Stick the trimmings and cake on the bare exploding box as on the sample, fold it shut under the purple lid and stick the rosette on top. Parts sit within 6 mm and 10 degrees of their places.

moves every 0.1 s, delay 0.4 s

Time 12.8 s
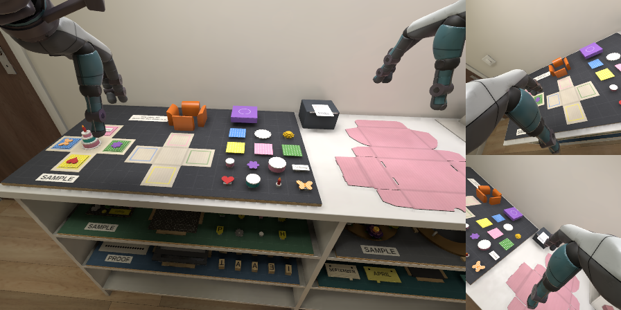C538 R593543353500600500483500599119t521486652i530630654m506630655e666556265 L443550345500600500516500401119t522514652i530370654m506370654e355539263 E490538

hold
R500498500 L500498500
R500495500e501494499 L500495500e503503503
R500490499e501488497 L500490499e504504504
R500485499e501483497 L500485499e505500504
R500481499e500481498 L500480499e506495504
R500477500e499479499 L500478500e506491503
R500473500e498477501 L500474500e506487503
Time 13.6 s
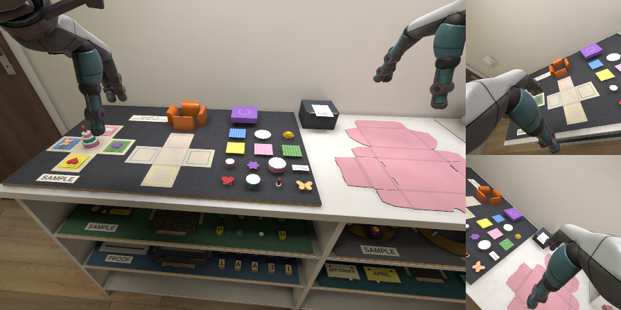C538 R593543354500600500483500599119t521486652i530630654m506630655e666556265 L443550345500600500516500401119t522514652i530370654m506370654e356541264 E490538

R500472500501500500500e498477502 L500472500e506485504
R500476500e499480501 L500476500501500500500e505487502
R500481500e499482499 L500481500e504488501
R500480500e499480500 L500480500e504486501
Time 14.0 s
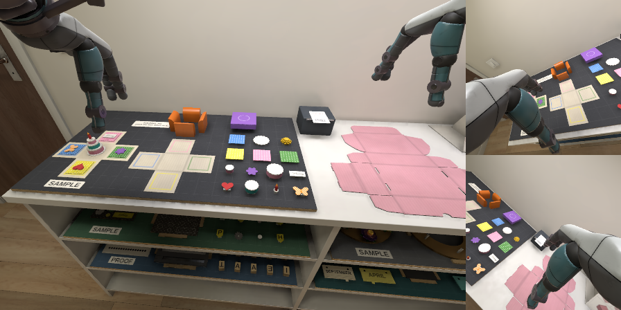C538 R593542355500600500483500599119t521486652i530630654m506630655e666557267 L443549347500600500516500401119t522514652i530370654m506370654e357547267 E490538

R500481500e499481499 L500480501e504485501
R500480500e499480499 L500480500e504484501
R500478500e499479499 L500478500e504483501
R500477500e500478499 L500478500e504482500
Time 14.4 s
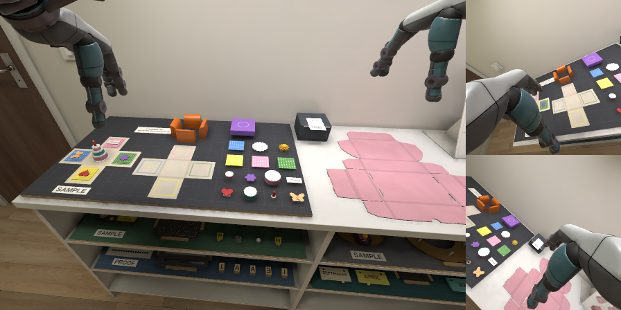C538 R593541358500600501483499599119t521486652i530630654m506630655e665557270 L443548349500600501516501401119t522514652i530370654m506370654e359550270 E490538

R500478500e500478499 L500478500e504482500
R500479500e500478498 L500478500e503482500
R500479500e500479498 L500480500e503483500
R500479500e500480499 L500480500e503483500
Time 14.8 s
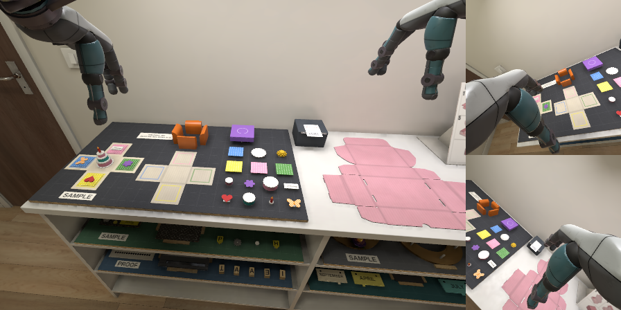C538 R592540360500600501483499599119t521486652i530630654m506630655e664557272 L442547351500600501516501401119t522514652i530370654m506370654e360552272 E490538

R500481500e499482499 L500482499e503485500
R500482499e499483498 L500482499e503485499
R500479499e500479497 L500478500e504482499
R500479500e500477496 L500478500e503481498
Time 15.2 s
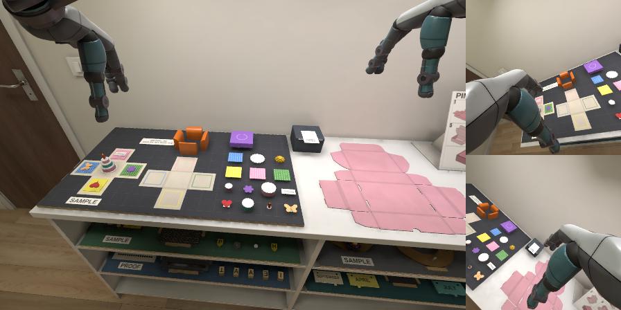C538 R592540362500600501483499599119t521486652i530630654m506630655e663557274 L442547353500600501516501401119t522514652i530370654m506370654e361553274 E490538

R501479500e500477496 L500479500e503481497
R500478500e500477496 L500478500e504480497
R500476500501500500500e500475495 L500476500501500501500e504479496
R500477500e500474494 L500477499e504479495
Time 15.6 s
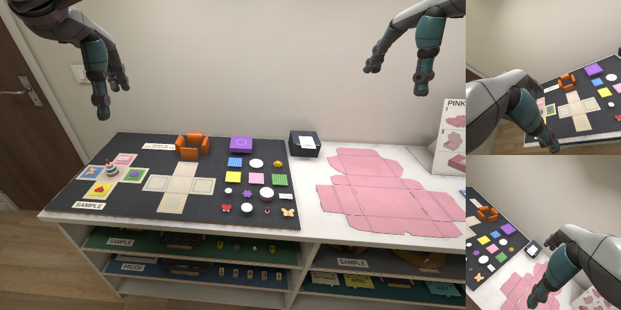C538 R591541365500600501483499599119t521486652i530630654m506630655e662556276 L441548356500600501516501401119t522514652i530370654m506370654e362555277 E490538

R500478499e500474494 L501478499e505480494
R500478499e500473493 L500479500e505480494
R500482500e500475493 L500482501e506482493
R500486501499500500500e500477492 L499487501499500500500e506484491
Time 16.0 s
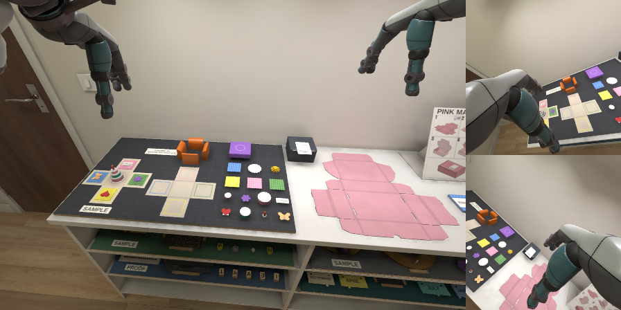C538 R591543369500600501483499599119t521486652i530630654m506630655e661557279 L441549361499600502516502401119t522514652i530370654m506370654e363558280 E490538

R500492502e500481492 L500492501e506489491
R500497502e500488495 L500498501e505498495
R500503502499500500500e500497499 L500504501499500499500e504506500
R500502502 Le502506502
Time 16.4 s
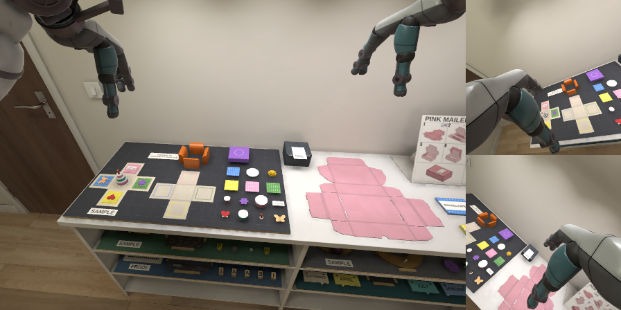C538 R590546375500600501483499599119t521486652i530630654m506630655e660560283 L440552367499600502516502401119t522514652i530370654m506370654e364562284 E490538

hold
L500496500
R500497498
B501500499
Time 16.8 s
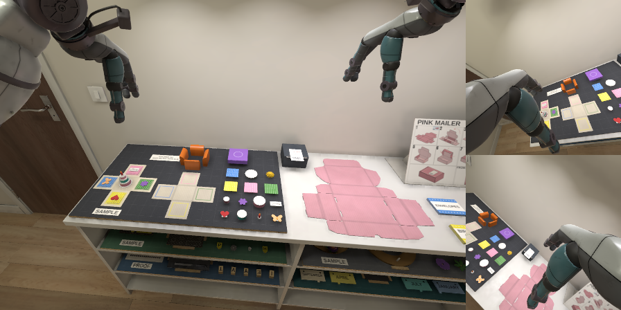C538 R589551380500600499483501599119t521486652i530630654m506630655e659559285 L439558371500600500516500401119t522514652i530370654m506370654e365566286 E490538

B506497490
B515492475
B525486458
B534480445
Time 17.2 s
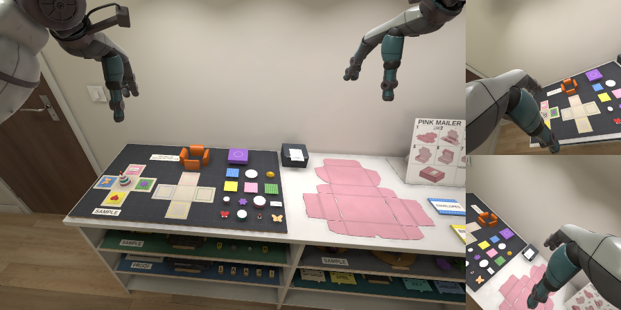C538 R589550380500600500483500599119t521486652i530630654m506630655e659559285 L439557371500600500516500401119t522514652i530370654m506370654e365566286 E490538

B540476435
B543474429
B543474428
B541476432
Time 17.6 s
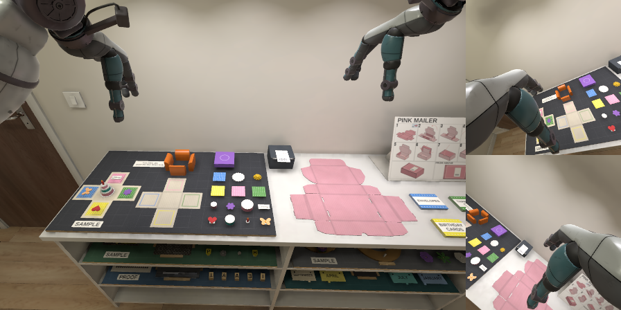C538 R589550380501600500483500599119t521486652i530630654m506630655e658559288 L439557371501600501516501401119t522514652i530370654m506370654e364566282 E490538

B536479440
B529483451
B520488466
B510494483
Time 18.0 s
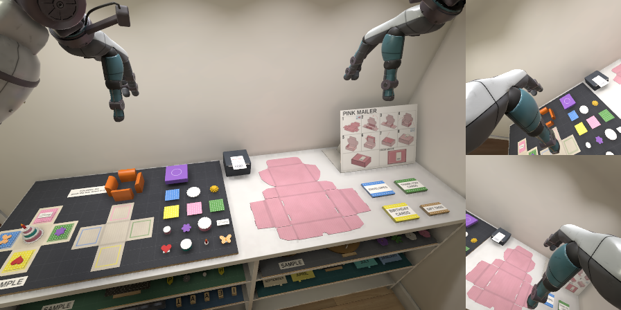C539 R589551380500600500483500599119t521486652i530630654m506630655e657559285 L439557371500600500515500401119t522514652i530370654m506370654e363566279 E490538

hold
hold
hold
hold
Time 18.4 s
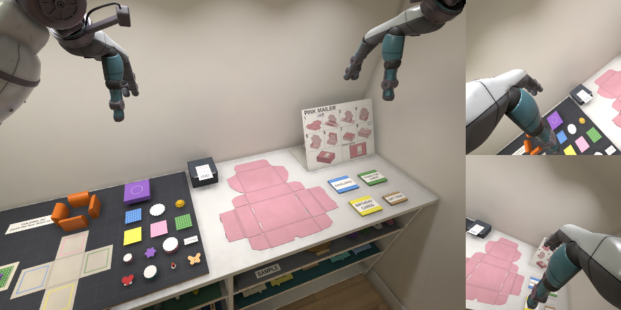C539 R589551380500600499483500599119t521486652i530630654m506630655e658559284 L439558371500600499516499401119t522514652i530370654m506370654e364565283 E490538

hold
hold
hold
hold
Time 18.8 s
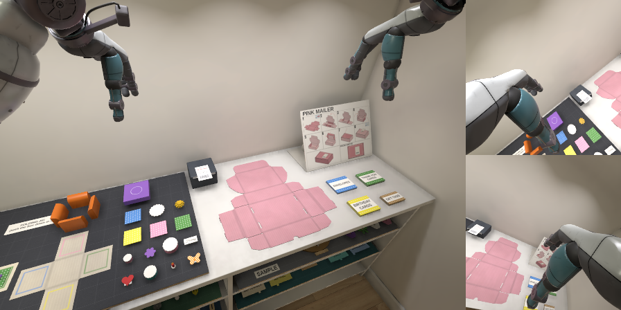C538 R589550380500600500483500599119t521486652i530630654m506630655e660559286 L439557371500600500516500401119t522514652i530370654m506370654e366566287 E490538

hold
hold
E504500
E522500
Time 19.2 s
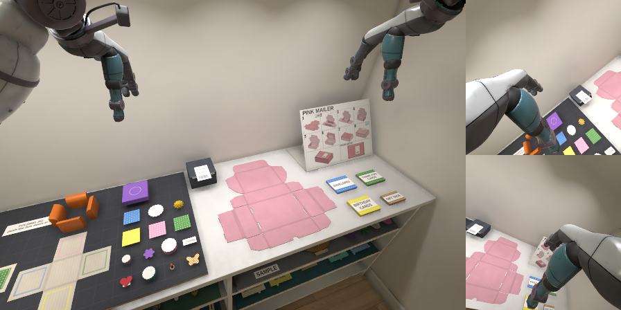C538 R589550380500600500483500599119t521486652i530630654m506630655e659559284 L439557371500600500516500401119t522514652i530370654m506370654e365566285 E490538

E553499
E588498
E617497
E632497
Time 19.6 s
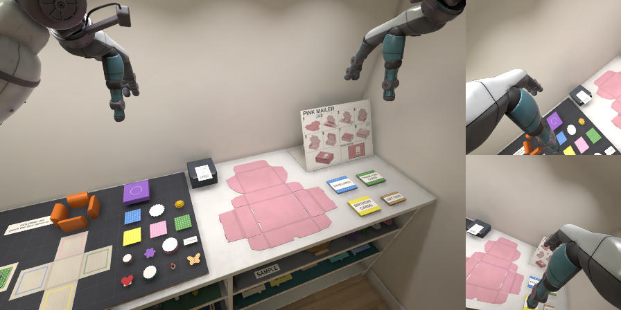C538 R590550379500600500484500599119t521486652i530630654m506630655e660559284 L440557371500600500515500401119t522514652i530370654m506370654e366566287 E491538

E630498
E611498
E578499
hold
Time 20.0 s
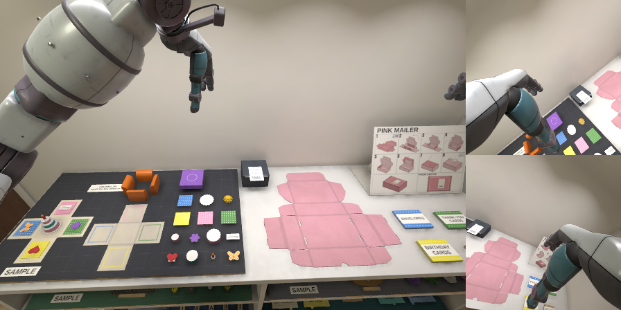C538 R639550338500600500520500598119t521486652i530630654m506630655e671560225 L496557384500600500479500402119t522514652i530370654m506370654e397566331 E511538

hold
hold
hold
hold
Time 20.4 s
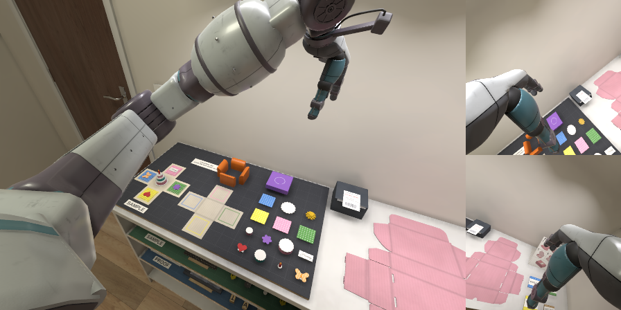C537 R675551268500600500560500580119t521486652i530630654m506630655e654560152 L566558372500600500439500421119t522514652i530370654m506370654e454566367 E537537

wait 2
Lm500501500
Li498500500m500518500
Li495500500m500549485
Li493500499m502566457
Li494500499m503551443
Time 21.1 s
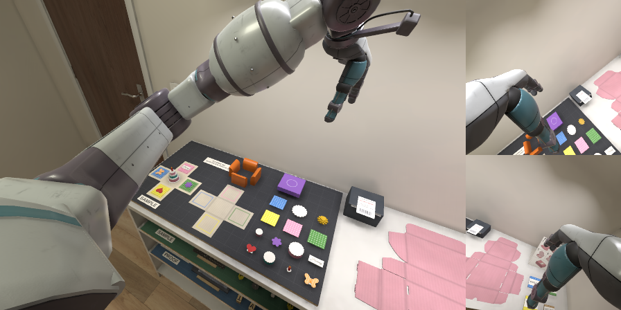C537 R677551261500600500563500577119t521486652i530630654m506630655e651560146 L572558369500600500436500424119t522514652i530370654m506370654e459566369 E539537

Lm503523458
Lm501506481
Lm500501494
hold
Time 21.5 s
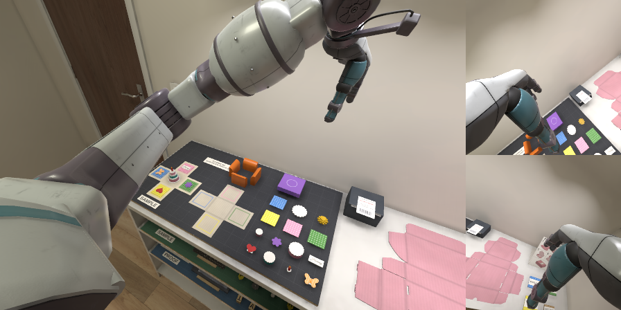C537 R677551261500600500563500577119t521486652i530630654m506630655e651560146 L572557369500600500436500424091t522514652i524371653m507433624e459566369 E539537

Lm500500499
hold
hold
hold
L495499501500507500500t500499500i500508502
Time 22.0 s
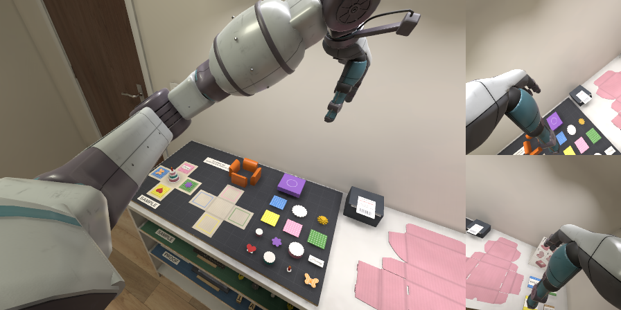C537 R677551261500600500563500577119t521486652i530630654m506630655e651560146 L572557369500600500436500424086t522514652i522371653m509445593e459566369 E539537

L489498502500515500500t500495501i500512502
L482502504500523500500t500492501i500513501
L478509506500528500500t500491501i500511500
L475520506499532500500t500490500i500510500
L474528506499534500500t500490500i500510500
L475537507499534500500t500489500i500511500
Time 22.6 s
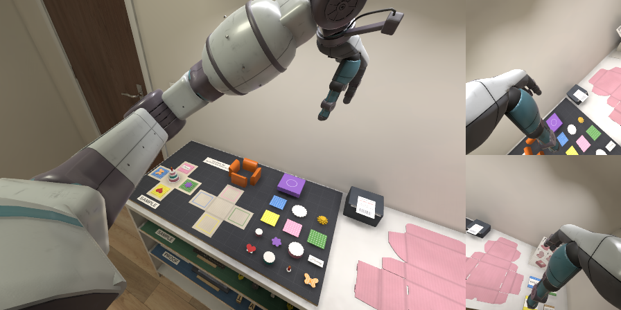C537 R677551261500600500563500577119t521486652i530630654m506630655e651560146 L569557370500600500425500433077t522510653i522381655m509445593e456567369 E539537

L476544507499533500500t500489500i500511500
L478550506499529500500t500489500i500511500
L480553504499525500500t499489500i500511500
L484555503499522500500t500489500i500504500
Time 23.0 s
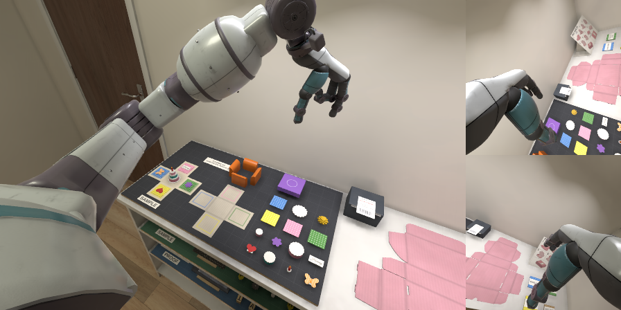C537 R677551261500600500563500577119t521486652i530630654m506630655e651560146 L559566372500600501403500474057t522497653i522395654m509445593e440573366 E539537

L486555504499519500500t500490500i500504500
L489555503499516501500t500501500i500502500e486516490
L490555503500513501500t500494499i501511499m500500498
L492555502500511500500t500499500i500501500m500501500
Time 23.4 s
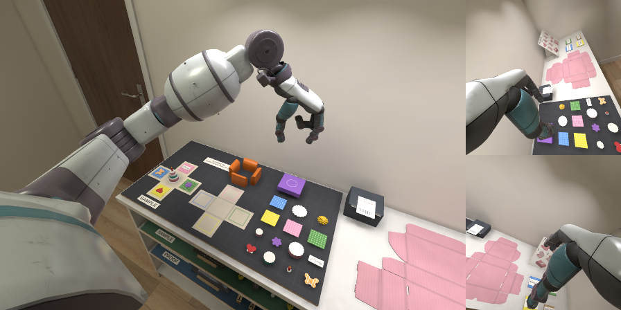C537 R677550261500600500563500577119t521486652i530630654m506630655e651560146 L550587374500600500401500514037t521484653i522408654m509445593e427582361 E539537

L492556501500509500500t500496500m500500501
L493556501500508500500t500496500i500501500m500500501
L494556502500507501500t500489498i501510498m500500497
L496556501500506501500t500499500i500498500m499500500
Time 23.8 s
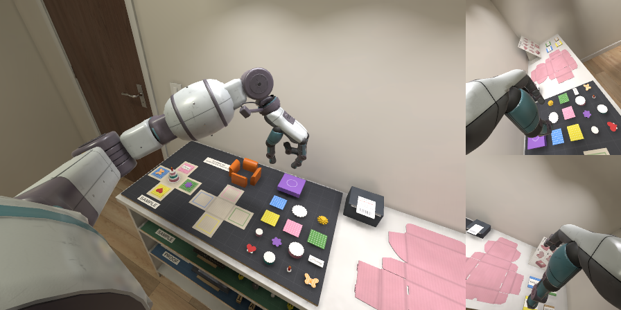C537 R677551261500600500563500577119t521486652i530630654m506630655e651560146 L546610376500600500407500536027t521477653i523415654m509445592e421590357 E539537

L497556501501504500500i499494501m500500501
L498556500501503500500t500504501e499516491
L498555500500503500500e501515492
L498549501
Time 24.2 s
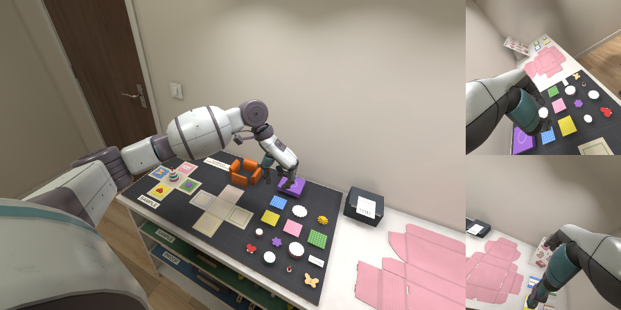C537 R677551261500600500563500577119t521486652i530630654m506630655e651560146 L543634376500600500411500546017t522470652i523418653m509446591e419598353 E539537

L498544500
L500533500
L500523500
L500510500
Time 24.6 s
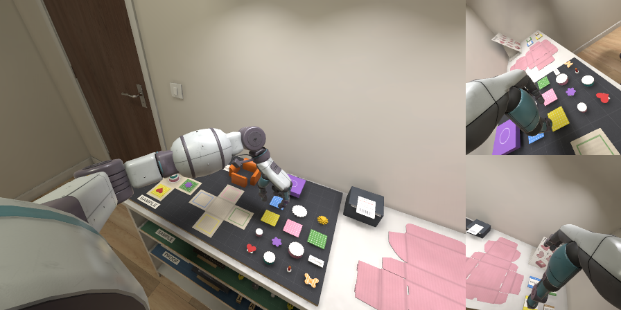C537 R677550261500600500563500577119t521486652i530630654m506630655e651560146 L542657377500600499414500551025t521473653i522411655m509446593e419605349 E539537

hold
L500500500
hold
L500501500500501500500
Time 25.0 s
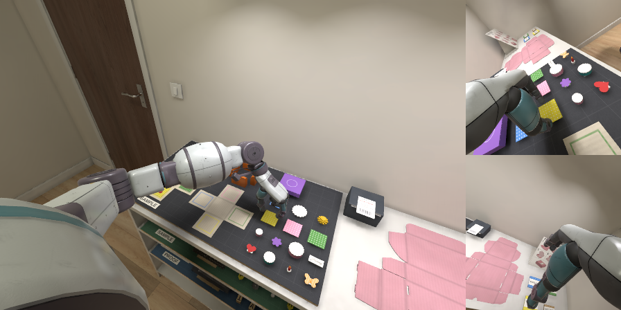C537 R677550261500600500563500577119t521486652i530630654m506630655e651560146 L542670377500600500414500551025t521474653i522411655m509446593e420610346 E539537

L500502499
L500503499
L501504499
L501505499
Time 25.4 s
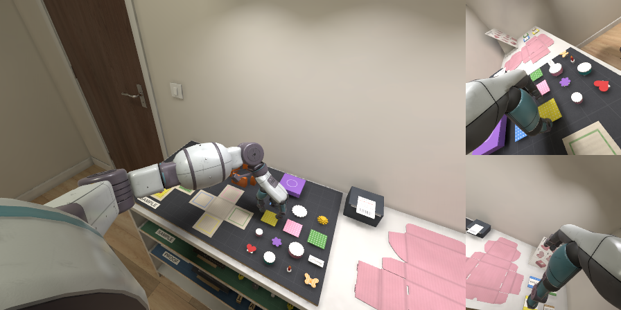C537 R677551261500600500563500577119t521486652i530630654m506630655e651560146 L542670377500600500414500551025t521474653i522411655m509446593e420610346 E539537

L501505498
L500505498
L501504499501500499500
L501504499
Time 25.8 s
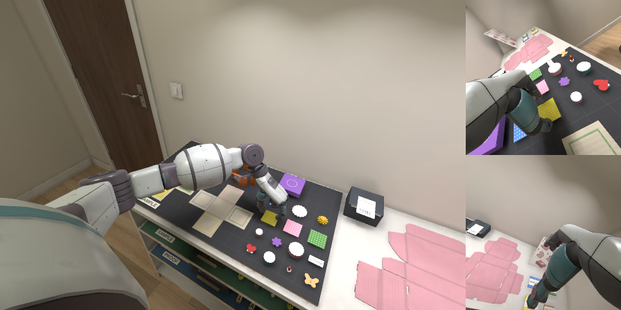C537 R677551261500600500563500577119t521486652i530630654m506630655e651560146 L542672376500600500414500551025t521474653i522411655m509446593e420611346 E539537

L501503499
L500500500
hold
hold
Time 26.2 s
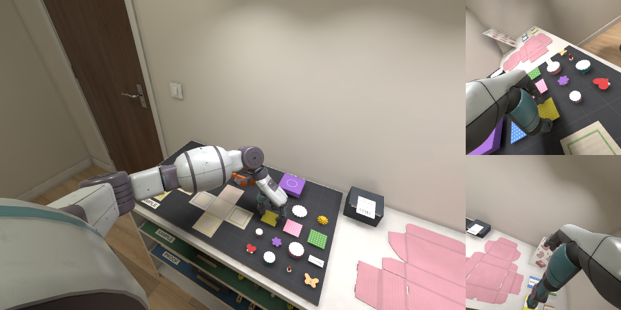C537 R677551261500600500563500577119t521486652i530630654m506630655e651560146 L542674376500600500414500551025t521474653i522411655m509446593e420612345 E539537

Li500499500
hold
hold
Lt500499500i500501500
Lt500496500i500504500
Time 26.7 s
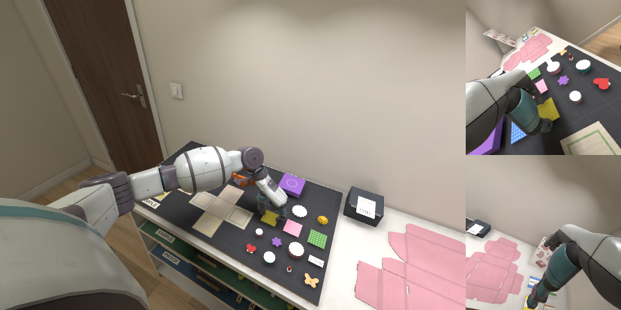C537 R677551261500600500563500577119t521486652i530630654m506630655e651560146 L542674376501600501414500551025t521474653i522411655m509446593e420612345 E539537

Lt500495500i500505500
Li501505500
Lt500496500i501505500
Lt500497500i500501500
Lt500498499i500504499
Lt500494499i501508498m500500497
Lt501490498i502513497m500501496
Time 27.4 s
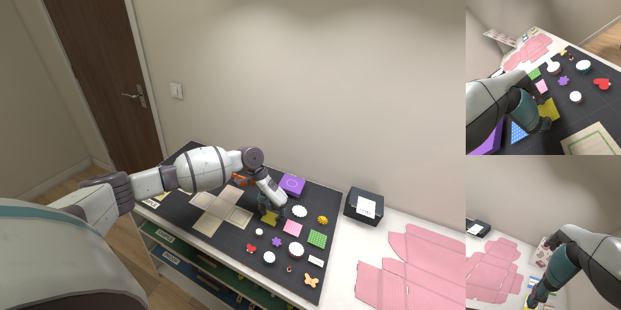C537 R677551261500600500563500577119t521486652i530630654m506630655e651560146 L542674376501600501414500551019t522469653i522414655m509446593e420612345 E539537

L500500500t501489498m500501496
Li502513497m500500496
L500499500m500500496
L499497500m500500496
L498493500m500500496
L495490500
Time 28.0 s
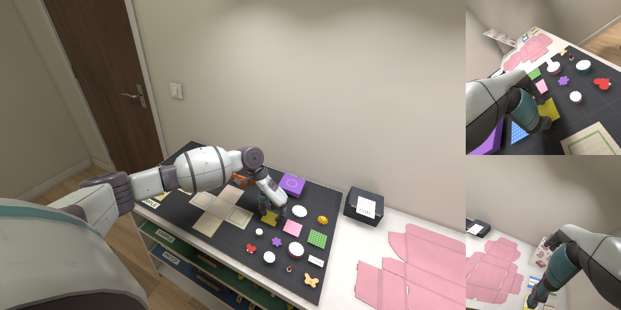C537 R677551261500600500563500577119t521486652i530630654m506630655e651560146 L542673376501600501414500551018t522469653i523414655m509446589e420612345 E539537

L486489499m500500496
L474489498
L462489497
L453491496m500498498
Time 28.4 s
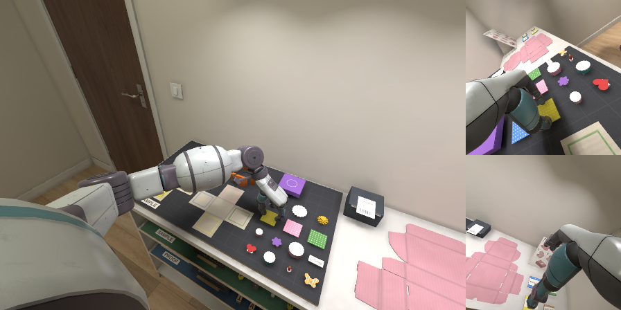C537 R677551261500600500563500577119t521486652i530630654m506630655e651560146 L542672375500600501414500551019t521469653i523414655m509446584e420611345 E539537

L449494496
L448497495
L448499495499500501500
L448500496
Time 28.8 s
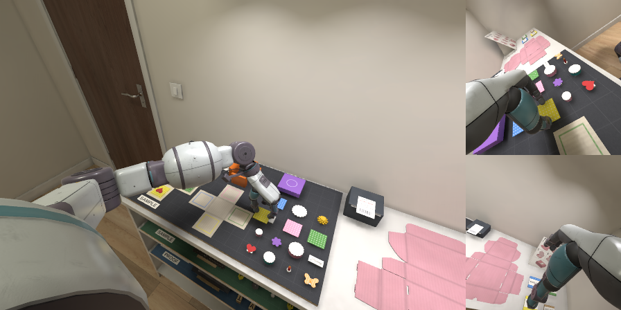C537 R677551261500600500563500577119t521486652i530630654m506630655e651560146 L532668375501600501414500551019t521469653i523414655m509446580e410606344 E539537

L449503496
L449505496499501500500
L454509496
L462510497
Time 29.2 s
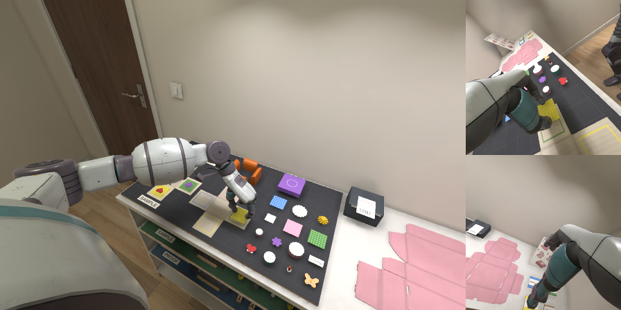C537 R677551261500600500563500577119t521486652i530630654m506630655e651560146 L510666373500600501414500551020t521469653i523414655m509444579e391595339 E539537

L474512498
L485511499
L493509499
hold
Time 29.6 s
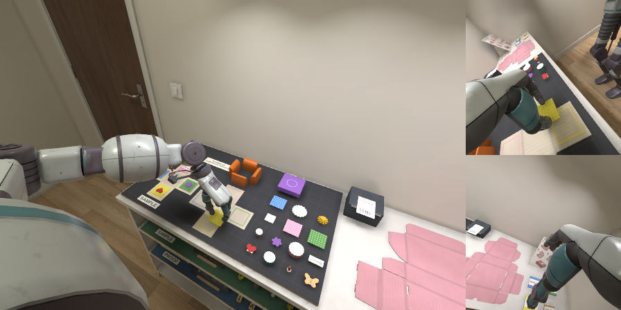C537 R677550261500600500563500577119t521486652i530630654m506630655e652560146 L488668371501600500414500552020t521469653i523415655m509444579e375577334 E539537

hold
hold
L500503501500499500500
L500506501500498500500
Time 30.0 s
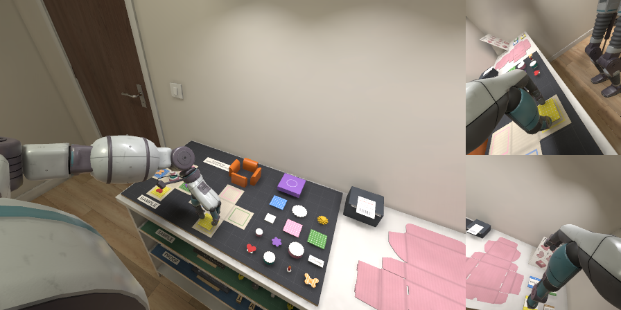C537 R677551261500600500563500577119t521486652i530630654m506630655e651560146 L481673371500600500414500552020t521469653i523415655m509444579e374575333 E539537

L500507501e501500501
L500505500
L499503500
L500503499
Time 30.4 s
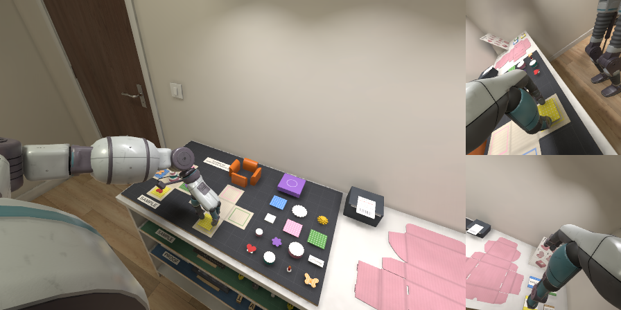C537 R677551261500600500563500577119t521486652i530630654m506630655e651560146 L481674371500600500414500550020t521469653i523415655m509444579e374576333 E539537

L500502500
hold
hold
L500500500t501490498i501511498m500500501
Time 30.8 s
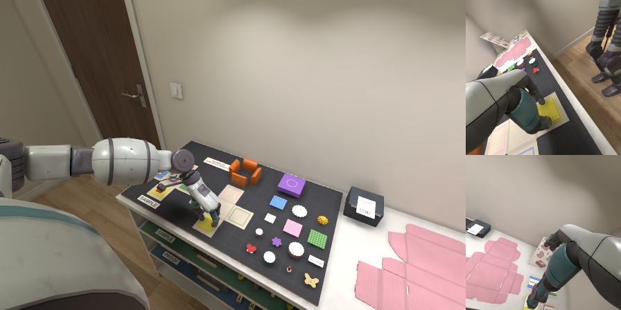C537 R677551262500600500563500577119t521486652i530630654m506630655e651560146 L481675371500600500414500550020t521469653i523415655m509444579e374576333 E539537

L500499500t500496499i500505499m500501506
Lt500502500i499498500m500502510
L500499500t500504500i500496500m500500507
Lt500505500i500495500m500499505
L500499500t500503500i500497500m500499504
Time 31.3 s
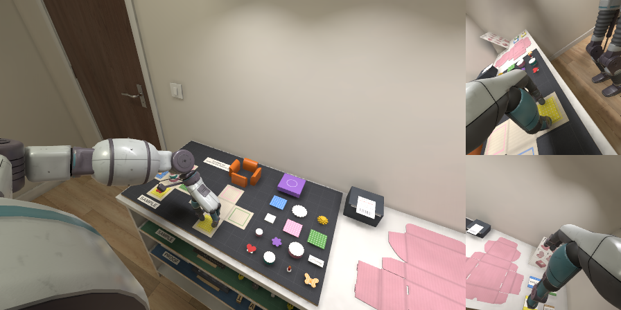C537 R677551262500600500563500577119t521486652i530630654m506630655e651560146 L481676371500600500414500550020t521469653i523415655m509444579e374576333 E539537

L501497499
L503496498m500501503
L507497497i500501500
L509500495
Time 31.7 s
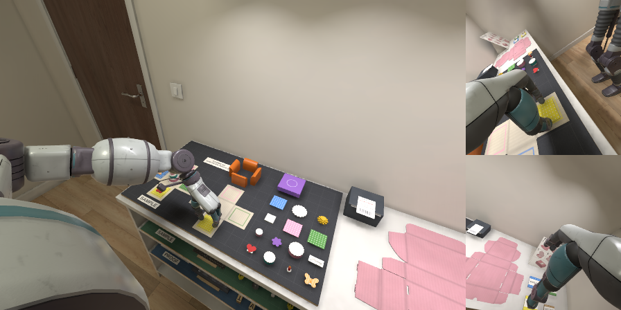C537 R677551261500600500563500577119t521486652i530630654m506630655e651560146 L481675371500600500414500550025t521473653i522410655m509445589e374576333 E539537

L507504496
L504506498
L502505499
hold
